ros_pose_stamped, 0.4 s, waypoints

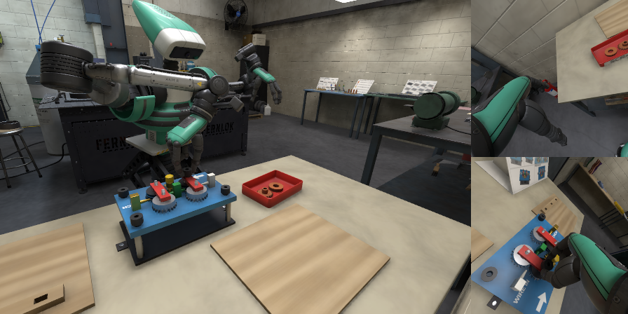R 440 -325 137, 0 1 -100, -25 -97 -1, 9, tips 15 30 124, 15 63 125, 6 45 62, -10 43 56, -22 42 51. L 379 228 252, 1 0 -100, -100 0 -1, 96, tips 15 12 123, 21 -106 124, 4 -106 125, -13 -107 122, -28 -104 102. Base. Camera 822 -707 383, -49 79 -36, 84 54 3
right_pose: {position: {x: 0.4403, y: -0.3247, z: 0.1375}, orientation: {x: -0.992, y: 0.127, z: 0.001, w: 0.003}}
right_gripper: {position: 0.0089}
right_thumb: {thumb_x: 0.0147, thumb_y: 0.0302, thumb_z: 0.1240}
right_index: {index_x: 0.0152, index_y: 0.0627, index_z: 0.1255}
right_middle: {middle_x: 0.0065, middle_y: 0.0454, middle_z: 0.0622}
right_ring: {ring_x: -0.0100, ring_y: 0.0434, ring_z: 0.0557}
right_little: {little_x: -0.0221, little_y: 0.0420, little_z: 0.0508}
left_pose: {position: {x: 0.3792, y: 0.2276, z: 0.2522}, orientation: {x: -0.707, y: 0.707, z: -0.002, w: 0.002}}
left_gripper: {position: 0.0960}
left_thumb: {thumb_x: 0.0150, thumb_y: 0.0120, thumb_z: 0.1231}
left_index: {index_x: 0.0211, index_y: -0.1057, index_z: 0.1242}
left_middle: {middle_x: 0.0040, middle_y: -0.1062, middle_z: 0.1253}
left_ring: {ring_x: -0.0126, ring_y: -0.1069, ring_z: 0.1215}
left_little: {little_x: -0.0282, little_y: -0.1044, little_z: 0.1022}
base: {forward: 0.0000, left: 0.0000, turn_left: 0.000}

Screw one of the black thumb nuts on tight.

right_pose: {position: {x: 0.4398, y: -0.3248, z: 0.1383}, orientation: {x: -0.983, y: -0.181, z: 0.003, w: 0.002}}
right_gripper: {position: 0.0123}
right_thumb: {thumb_x: 0.0144, thumb_y: 0.0282, thumb_z: 0.1240}
right_index: {index_x: 0.0152, index_y: 0.0653, index_z: 0.1259}
right_middle: {middle_x: 0.0064, middle_y: 0.0455, middle_z: 0.0622}
right_ring: {ring_x: -0.0101, ring_y: 0.0435, ring_z: 0.0556}
right_little: {little_x: -0.0218, little_y: 0.0421, little_z: 0.0508}
left_pose: {position: {x: 0.3788, y: 0.2281, z: 0.2521}, orientation: {x: -0.707, y: 0.707, z: -0.002, w: 0.002}}
